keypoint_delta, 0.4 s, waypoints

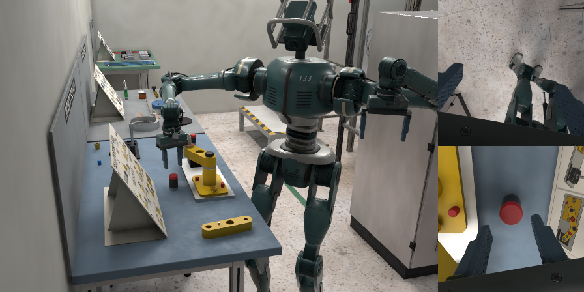R -174 648 1533, 0 100 0, -88 1 -48, 48. L 505 439 1265, 0 100 0, -98 0 20, 110. Base. Camera 1608, 0 35 94, 100 0 0

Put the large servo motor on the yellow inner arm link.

R501560500497500500498499499 L500500500 B500500500
